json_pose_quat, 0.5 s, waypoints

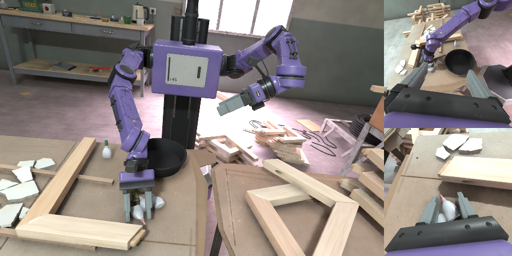R 794 -110 20, 62 16 -77, 25 -97 0, 46. L 602 109 286, -5 -82 -57, -95 22 -24, 94. Camera 1249 -31 545, -88 7 -46, 2 99 11
{"right": {"position": [0.794, -0.110, 0.020], "rotation": [0.042, -0.932, -0.117, -0.339], "gripper": 0.046}, "left": {"position": [0.602, 0.109, 0.286], "rotation": [0.289, 0.507, -0.726, 0.364], "gripper": 0.094}}

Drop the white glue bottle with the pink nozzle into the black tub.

{"right": {"position": [0.794, -0.110, 0.019], "gripper": 0.034}, "left": {"position": [0.602, 0.109, 0.285]}}
